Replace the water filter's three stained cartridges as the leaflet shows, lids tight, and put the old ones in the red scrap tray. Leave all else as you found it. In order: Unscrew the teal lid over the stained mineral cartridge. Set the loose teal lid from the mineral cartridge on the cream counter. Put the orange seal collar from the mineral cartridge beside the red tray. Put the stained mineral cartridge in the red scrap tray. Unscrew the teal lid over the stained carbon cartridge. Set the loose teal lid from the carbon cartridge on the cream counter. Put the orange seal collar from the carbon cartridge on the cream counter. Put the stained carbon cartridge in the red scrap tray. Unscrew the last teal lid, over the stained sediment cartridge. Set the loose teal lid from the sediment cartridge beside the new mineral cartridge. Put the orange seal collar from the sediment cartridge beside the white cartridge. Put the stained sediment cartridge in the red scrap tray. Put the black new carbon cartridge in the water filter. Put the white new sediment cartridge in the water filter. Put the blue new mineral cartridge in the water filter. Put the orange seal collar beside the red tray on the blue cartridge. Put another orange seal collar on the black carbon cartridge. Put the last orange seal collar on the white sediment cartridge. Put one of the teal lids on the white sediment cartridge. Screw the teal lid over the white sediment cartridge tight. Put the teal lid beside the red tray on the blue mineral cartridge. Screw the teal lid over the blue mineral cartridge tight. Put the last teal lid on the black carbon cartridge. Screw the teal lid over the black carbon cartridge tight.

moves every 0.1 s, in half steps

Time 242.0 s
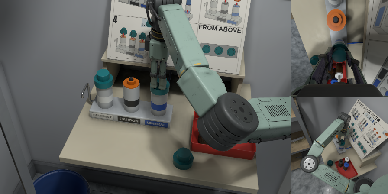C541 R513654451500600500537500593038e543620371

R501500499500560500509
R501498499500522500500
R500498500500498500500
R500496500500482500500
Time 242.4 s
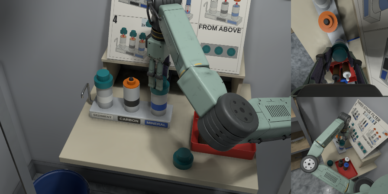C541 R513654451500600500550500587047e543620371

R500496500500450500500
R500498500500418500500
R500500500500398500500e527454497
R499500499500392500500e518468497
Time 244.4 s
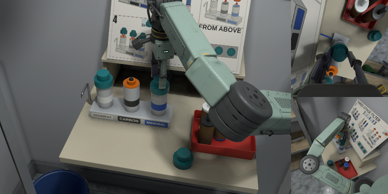C541 R513653451500600500516500401047e548612370

R500502500500388500500e499502501
R500502500500388500500e500500500
R500502500500394500500e497504500
R500502500500402500460
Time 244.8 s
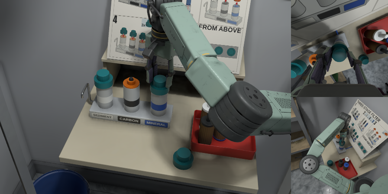C541 R513654451500600500587500451047e548612370

R500502500500442500460
R500500500500478500460
R500500500500498500460
R500500500500502500490
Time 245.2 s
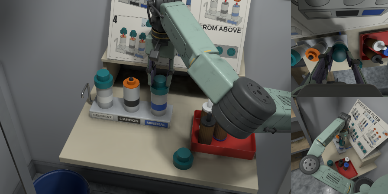C541 R513654451500600500594500467038e549610370

R500500500500502500490
R500500500500500500490
hold
hold
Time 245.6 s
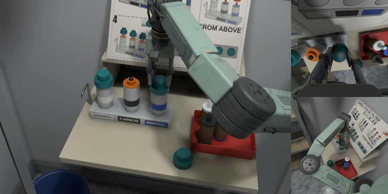C541 R513654451500600500594500467038e549610370

hold
R500500500500540500500e484524500
R500500500500582500500
R500500500500606500500
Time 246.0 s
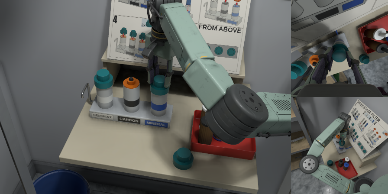C541 R513654451500600500575500434038e547614370

R500500500500612500500
R500500500500614500500e485530502
R500500500500614500500e493516502
R500500500500614500500e501500499
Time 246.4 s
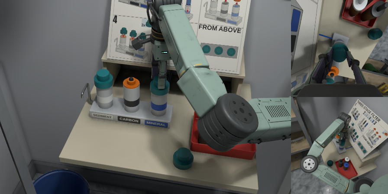C541 R513654451500600500502500400038e543621370

R501500499500612500500e497504500
R501500499500616500500e500498500
R501500499499616499500e500500500
R501500499499614499500e501496501
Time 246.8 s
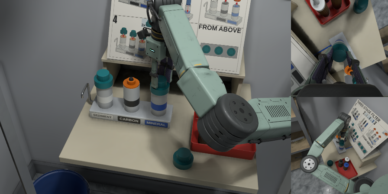C541 R513654451500600500427500432038e543621370

R501500499499616499500e499502501
R501500499500614500500e500500500
R501500499500614500500e503496500
R501500499500616500500e500500500
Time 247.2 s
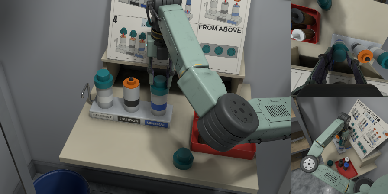C541 R513654451500600500400500509038e543620370

R501500499500616500500e500500500
R501500499500614500500e499504499
R501500499500614500500e503496500
R501500499500616500500e497506500
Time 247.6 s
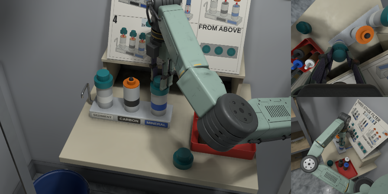C541 R513654451500600500439500580038e543621371

R501500499500616500500e501498499
R501500499500616500500e501498499
R501500499500612500500e503498497
R501500499500608500500e499504499
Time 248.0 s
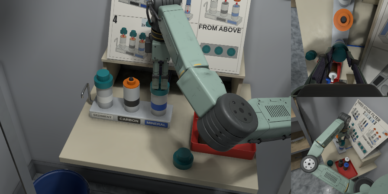C541 R513654451500600500518500598038e543621371

R501500499500598500510e504494498
R500500497500562500509
R500500497500524500500
R500498500500498500500
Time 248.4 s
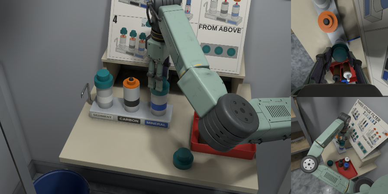C541 R513654451500600500552500585047e544620370

R499496501500482500500
R499496501500450500500
R500498500500418500500e522460496
R503500500500400500500
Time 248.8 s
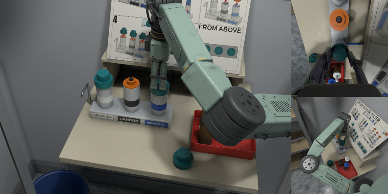C541 R513654451500600500512500599047e546616370

R500500500500392500500e513478498
R500500500500386500500e504494498
R500500500500384500500e501500499
R500500500500386500500e500502500
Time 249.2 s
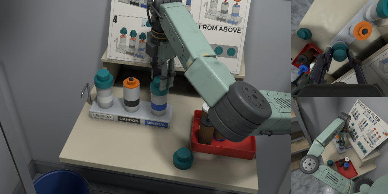C541 R513654451500600500435500576047e548612370

R500500500500386500500e503498500
R500500500500388500500e503496500
R500500500499386501500e504492498
R500500500500388500500e499502499
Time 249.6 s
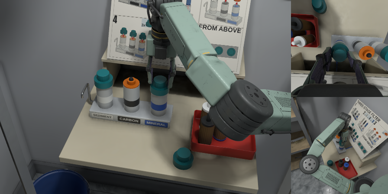C541 R513654451500600500401500513047e548612370

R500500500500388500500e501500499
R500500500500388500500e500502500
R500500500500388500500e494510500
R500500500500386500500e501498499
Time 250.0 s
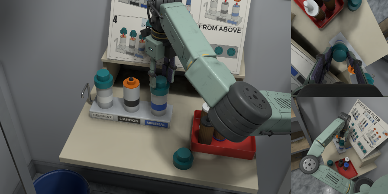C541 R513654451500600500430500429047e548613370

R500500500500388500500e503496500
R500498500500386500500e503494500
R500500500500384500500e500502500
R500500500500388500500e494510500
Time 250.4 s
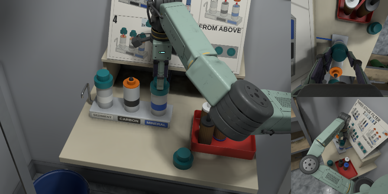C541 R513654451500600500496500400047e548612370

R500500500500388500500e500500500
R500502500500386500500e500498500
R500502500500388500500e503496500
R500504500500394500500e497502503
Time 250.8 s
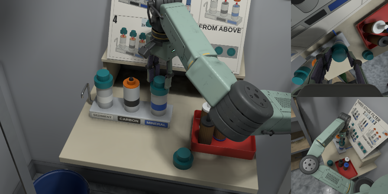C541 R513654451500600500577500436047e548612370

R500502500500404500460
R500502500500440500460
R500500500500480500460e501496501
R500500500500498500460
